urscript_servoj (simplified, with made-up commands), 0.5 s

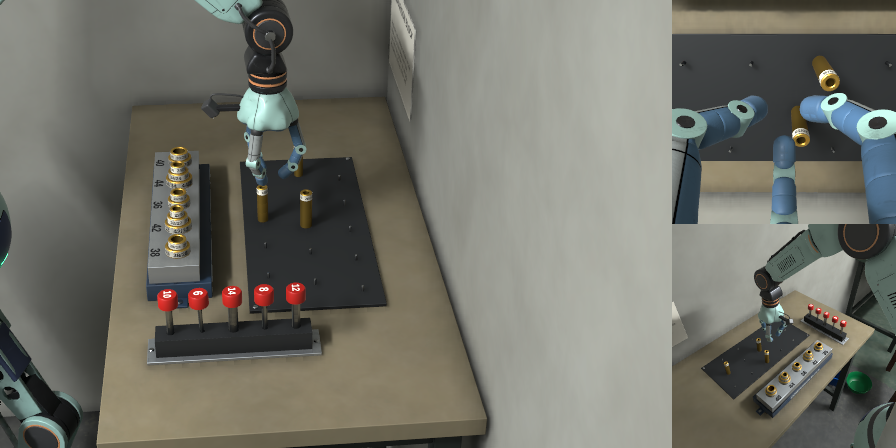R joints -23 32 95 -4 47 -57, 478 201 122, -1 -1 -100, 14 99 -1, 29, tips 0 -22 147, 19 11 147, -19 12 147. Torso joints 292. Base. Camera 1002 -1280 1028, -22 81 -54, 96 27 1
servoj([-0.3928, 0.5596, 1.6555, -0.0650, 0.8276, -0.9952])
rq_move(204)
set_thumb([0.000, -0.022, 0.147])
set_index([0.019, 0.011, 0.147])
set_middle([-0.019, 0.012, 0.147])
set_torso([0.292])
set_base([0.000, 0.000, 0.0000])

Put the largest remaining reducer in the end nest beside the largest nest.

servoj([-0.4221, 0.7472, 1.3999, -0.0632, 0.8874, -0.9708])
